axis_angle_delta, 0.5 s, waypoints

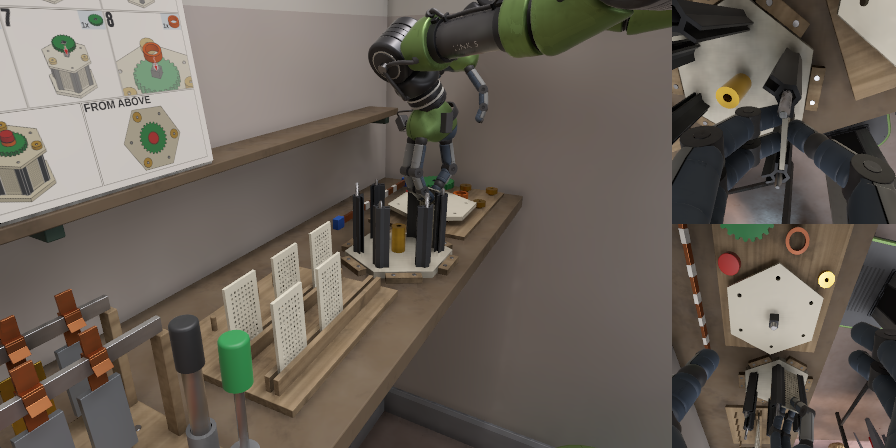R 514 -158 202, -6 21 -98, -96 -28 0, 100, tips 0 -59 145, 12 58 147, -12 57 146. L 453 67 105, -5 13 -99, -45 -89 -9, 0, tips 0 9 145, 12 -7 146, -12 -6 146. Base. Camera 134 777 351, 55 -75 -36, -81 -58 -3

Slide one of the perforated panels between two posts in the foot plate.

right position: 0.0 0.0 0.0; gripper: 10.0; thumb: 0.0 0.1 0.0; index: 0.0 0.1 0.0; middle: 0.0 0.1 0.0
left position: 0.0 0.0 -0.3; rotation: -0.39 -0.91 0.13 0.2; gripper: 0.3; thumb: 0.0 0.2 0.0; index: 0.0 -0.2 0.0; middle: 0.0 -0.2 0.0
base: 0.0 0.0 0.0
